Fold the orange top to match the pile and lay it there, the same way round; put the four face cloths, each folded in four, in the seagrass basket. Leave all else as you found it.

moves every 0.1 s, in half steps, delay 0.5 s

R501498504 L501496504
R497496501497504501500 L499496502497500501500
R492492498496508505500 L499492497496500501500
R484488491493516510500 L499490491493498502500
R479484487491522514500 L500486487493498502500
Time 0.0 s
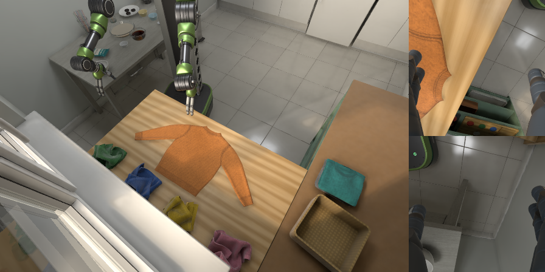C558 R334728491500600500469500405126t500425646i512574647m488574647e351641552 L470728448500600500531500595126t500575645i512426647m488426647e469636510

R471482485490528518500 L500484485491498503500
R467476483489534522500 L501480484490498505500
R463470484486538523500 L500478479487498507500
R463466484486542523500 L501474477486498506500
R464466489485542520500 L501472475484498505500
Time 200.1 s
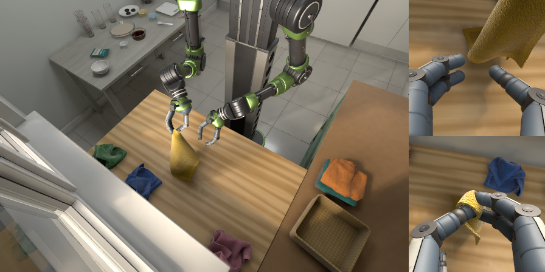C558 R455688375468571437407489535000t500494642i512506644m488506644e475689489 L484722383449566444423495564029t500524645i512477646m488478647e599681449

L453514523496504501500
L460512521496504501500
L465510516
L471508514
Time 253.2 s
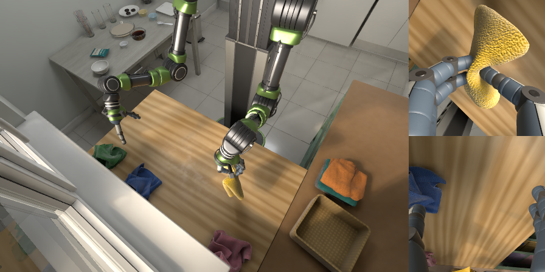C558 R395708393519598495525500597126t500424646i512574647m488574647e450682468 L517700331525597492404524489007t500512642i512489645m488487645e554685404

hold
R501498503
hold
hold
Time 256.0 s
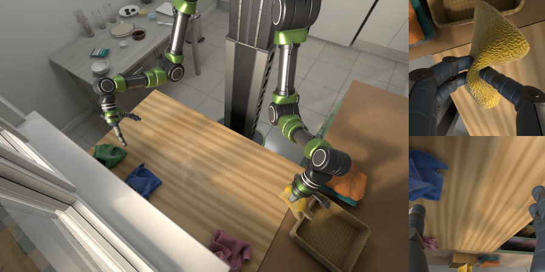C558 R397706389531595492524500597126t500424646i512574647m488574647e446680465 L577697305521598505417520448006t500511643i512489645m488487646e571680388

R503498497497500495500 L581500475502484501500
R501498498 L577500476502486501500
R501496498499500496500 L572500479501486503500
R501496498 L565500481501488503500
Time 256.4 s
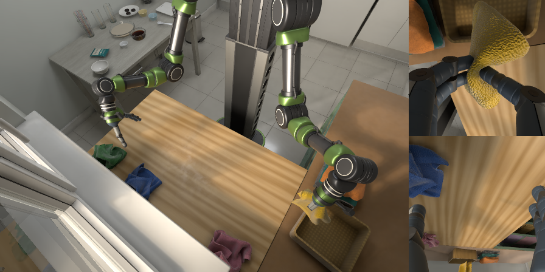C558 R398705388534594491524500597126t500424646i512574647m488574647e445680464 L591698300518598509421520441006t500511643i512489645m488487646e577676382

R501496498499500496500 L560498483500488500500
L551498485500490500500
R500498500 L546498487500492500500
R502498501499500497500 L539498489500494500500
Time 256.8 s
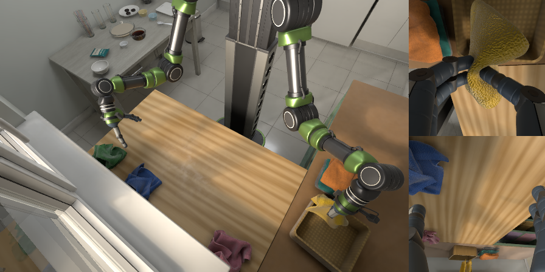C558 R398705387536593491524500597126t500424646i512574647m488574647e444680464 L605698295517598512427520435006t500511643i512489645m488487646e584672376

L532500493500494500500
L520498496
hold
L501498503
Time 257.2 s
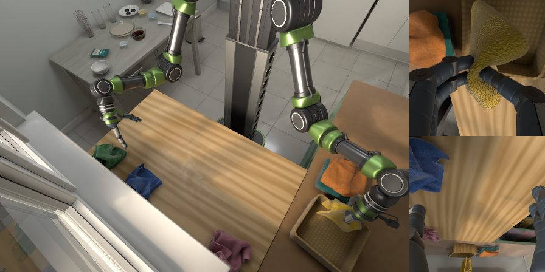C558 R399704386538592491524500597126t500424646i512574647m488574647e444679463 L615698291515598514431520430006t500511643i512489645m488487646e589668372

hold
hold
hold
hold
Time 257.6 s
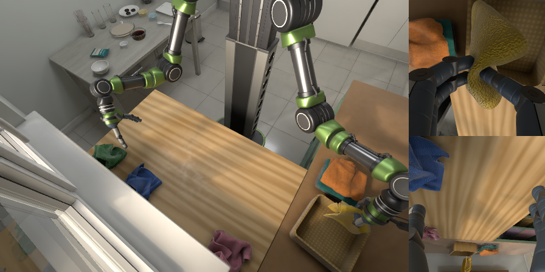C558 R399704386539591490524500597126t500424646i512574647m488574647e443679463 L621699289514598515434520428006t500511643i512489645m488487646e592665370

R497500503 L497496503
hold
hold
R499498504
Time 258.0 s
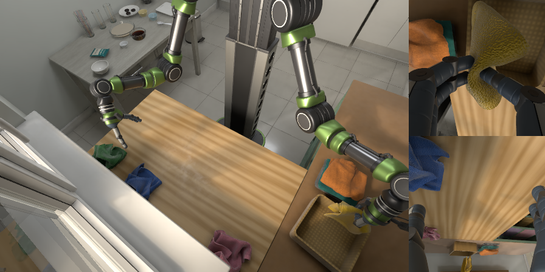C558 R399704386539591490524500597126t500424646i512574647m488574647e443679463 L621699289514598515434520428006t500511643i512489645m488487646e592665370

hold
hold
hold
hold
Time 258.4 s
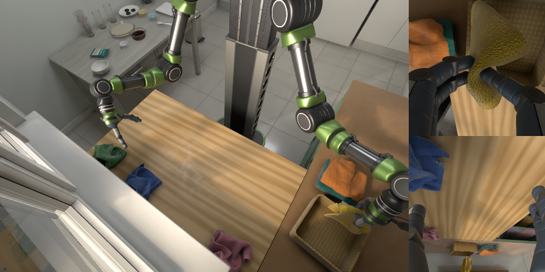C558 R399704386539591490524500597126t500424646i512574647m488574647e443679463 L621699289514598515434520428006t500511643i512489645m488487646e592665370

hold
hold
hold
L501504504
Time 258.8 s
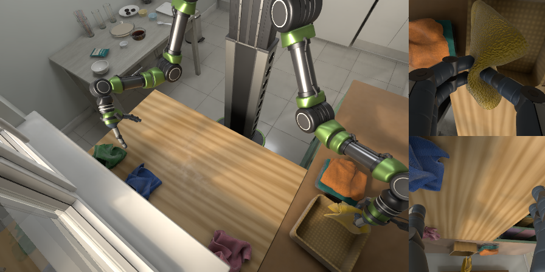C558 R399704386539591490524500597126t500424646i512574647m488574647e443679463 L621699289514598515434520428006t500511643i512489645m488487646e592665370

L502510507503498499500
L504520508
L503524509505500497500
L505530510506500495500
L505532512506500495500
L507534513506498495500
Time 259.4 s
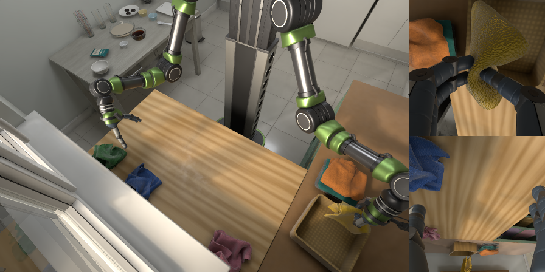C558 R399704386539591490524500597126t500424646i512574647m488574647e443679463 L621699289514598515434520428006t500511643i512489645m488487646e592665370

L508534515504500495500
L510534516504500493500
L512534516504500493500i500513495
L512532516506500494500
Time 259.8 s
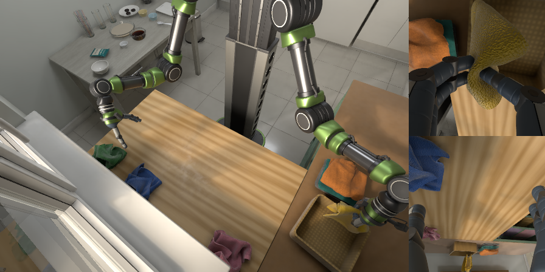C558 R399704386539591490524500597126t500424646i512574647m488574647e443679463 L621703290515597517434523429006t500511643i512489645m488487646e592665371

L511532518506500494500
L513532519506498494500
L515532519506498494500
L515528519506500494500
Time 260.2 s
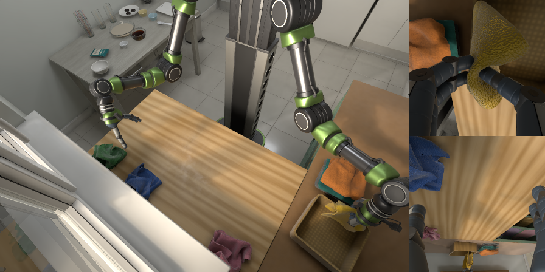C558 R399704386539591490524500597126t500424646i512574647m488574647e443679463 L623709292518596520435527429006t500511643i512489645m488487646e591666372

L515526519506500495500
L512520516504500495500
L510516514
L504512508
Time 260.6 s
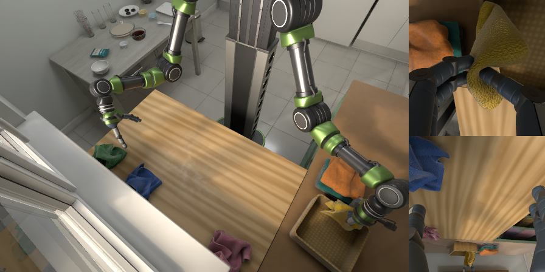C558 R399704386539591490524500597126t500424646i512574647m488574647e443679463 L625715295522595524436532430006t500511643i512489645m488487646e591667373

L497510501500500500500
L491512495499500502500
L488514490497500503500
L485518487
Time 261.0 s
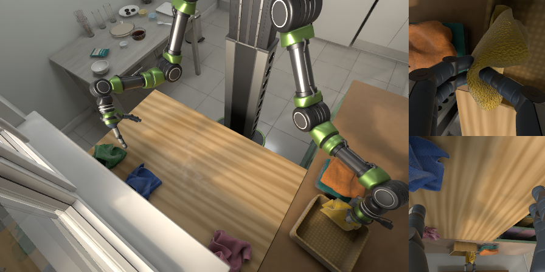C558 R399704386539591490524500597126t500424646i512574647m488574647e443679463 L628720297524593527437536431006t500510642i512489645m488486646e591668374

L484522484494498505500
L481522481494498505500
L481522481492500506500
L479520481491500508500
